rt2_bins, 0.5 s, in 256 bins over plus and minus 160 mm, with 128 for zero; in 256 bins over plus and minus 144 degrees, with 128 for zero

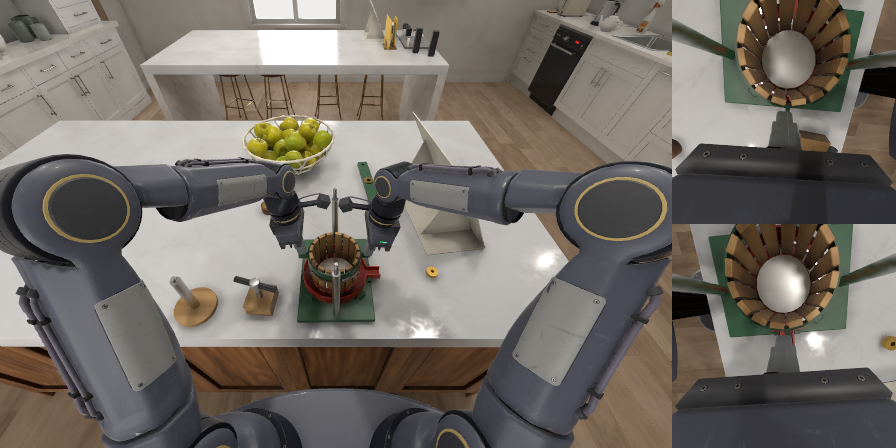R 466 -83 136, 0 16 -99, 100 2 1, 0. L 473 88 137, 0 -15 -99, -100 -2 0, 0. Base. Head 0 47. Camera 52 0 682, 68 0 -73, 0 -100 0

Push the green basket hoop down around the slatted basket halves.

0 128 128 116 128 128 128 255 128 127 117 128 128 128 255 128 128 128 128 128
